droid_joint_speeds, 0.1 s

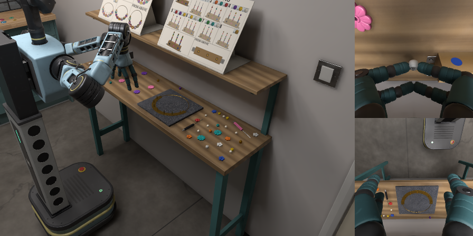R joints 65 110 -28 135 125 -109 -54, 250 -351 1071, 0 1 -100, 0 100 1, 112, tips 19 -66 131, 19 66 131, -19 66 131, -19 -66 131. L joints 47 34 -48 101 -142 89 133, 568 161 848, 43 -2 -90, 4 100 0, 9, tips 19 12 108, 19 -13 109, -19 -6 108, -19 6 108. Torso joints 632. Base. Camera -363 -1364 1706, 55 60 -58, 74 -67 1

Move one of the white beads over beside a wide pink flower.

[0.00, 0.00, 0.00, 0.00, 0.00, 0.00, 0.00, 0.00, 0.000, 0.000, 0.000, 0.000, 0.000, 0.000, 0.000, 0.000, 0.000, 0.000, 0.000, 0.000, -0.18, 0.04, -0.06, 0.02, -0.15, -0.13, 0.15, 1.00, 0.000, -0.009, -0.004, 0.000, 0.000, 0.000, 0.000, 0.000, 0.000, 0.000, 0.000, 0.000, 0.000, 0.000, 0.000, 0.00]
